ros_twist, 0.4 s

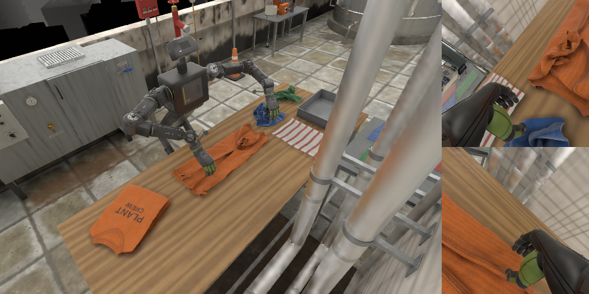R 515 -265 84, 0 -1 -100, 100 7 0, 41, tips 15 19 124, 21 75 126, 4 75 125, -13 75 122, -28 77 109. L 472 354 96, 0 -1 -100, -89 45 0, 45, tips 15 -17 124, 21 -77 125, 4 -77 125, -13 -78 122, -27 -80 109. Base. Camera 1239 -834 1113, -53 50 -68, 71 71 -4

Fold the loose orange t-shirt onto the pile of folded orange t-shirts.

right_twist: {linear: {x: -0.048, y: 0.184, z: 0.046}, angular: {x: -0.01, y: 0.00, z: 0.43}}
right_gripper: {position: 0.044}
right_thumb: {thumb_x: -0.001, thumb_y: -0.007, thumb_z: 0.001}
right_index: {index_x: 0.000, index_y: 0.002, index_z: 0.000}
right_middle: {middle_x: 0.000, middle_y: 0.000, middle_z: 0.000}
right_ring: {ring_x: 0.000, ring_y: 0.003, ring_z: 0.000}
right_little: {little_x: 0.000, little_y: 0.005, little_z: 0.000}
left_twist: {linear: {x: 0.030, y: -0.052, z: 0.008}, angular: {x: 0.00, y: 0.01, z: -0.39}}
left_gripper: {position: 0.047}
left_thumb: {thumb_x: 0.000, thumb_y: 0.000, thumb_z: 0.000}
left_index: {index_x: 0.000, index_y: -0.004, index_z: 0.000}
left_middle: {middle_x: 0.000, middle_y: -0.002, middle_z: 0.000}
left_ring: {ring_x: 0.000, ring_y: 0.000, ring_z: 0.000}
left_little: {little_x: 0.000, little_y: 0.000, little_z: 0.000}
cmd_vel: {linear: {x: 0.000, y: 0.000}, angular: {z: 0.000}}
